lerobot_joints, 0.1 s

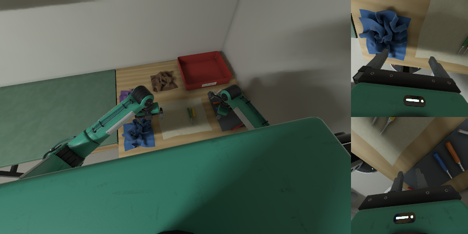R joints 1 33 -12 105 32 -96 -38, 450 -357 95, 0 0 -100, 83 -56 0, 33. L joints 34 19 -60 100 39 -101 62, 478 45 150, -1 0 -100, 0 -100 0, 110. Torso joints 841. Base. Head -12 62. Camera 117 -15 832, 45 -10 -89, -21 -98 0
{"right_j1.pos": 0.5, "right_j2.pos": 32.5, "right_j3.pos": -12.5, "right_j4.pos": 104.5, "right_j5.pos": 31.9, "right_j6.pos": -96.0, "right_j7.pos": -37.7, "right_grip.pos": 30, "left_j1.pos": 34.0, "left_j2.pos": 18.8, "left_j3.pos": -60.3, "left_j4.pos": 100.1, "left_j5.pos": 39.3, "left_j6.pos": -100.8, "left_j7.pos": 61.8, "left_grip.pos": 100, "t1.pos": 840.9, "forward.pos": 0.0, "left.pos": 0.0, "turn_left.pos": 0.0, "pan.pos": -12.3, "tilt.pos": 62.4}

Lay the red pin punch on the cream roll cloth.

{"right_j1.pos": -1.8, "right_j2.pos": 37.3, "right_j3.pos": -12.2, "right_j4.pos": 105.1, "right_j5.pos": 35.8, "right_j6.pos": -93.0, "right_j7.pos": -46.7, "right_grip.pos": 32, "left_j1.pos": 34.0, "left_j2.pos": 18.8, "left_j3.pos": -60.3, "left_j4.pos": 100.1, "left_j5.pos": 39.3, "left_j6.pos": -100.8, "left_j7.pos": 61.8, "left_grip.pos": 100, "t1.pos": 840.9, "forward.pos": 0.0, "left.pos": 0.2, "turn_left.pos": 0.0, "pan.pos": -12.3, "tilt.pos": 62.4}
